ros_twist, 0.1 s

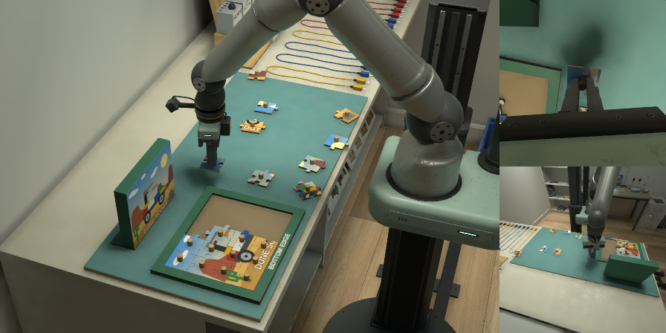R 93 -485 75, 0 -1 -100, -96 -28 0, 11. Camera 1342 67 1115, -74 -27 -62, -34 94 -1

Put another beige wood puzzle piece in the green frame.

twist: {linear: {x: 0.185, y: 0.085, z: 0.002}, angular: {x: 0.00, y: 0.01, z: -1.65}}
gripper: {position: 0.000}
